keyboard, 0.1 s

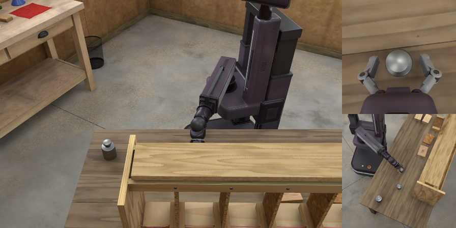R 83 1129 926, -8 66 -75, -99 1 11, 70. Camera 1862, -2 65 76, 100 3 0

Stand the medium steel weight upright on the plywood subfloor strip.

> r4
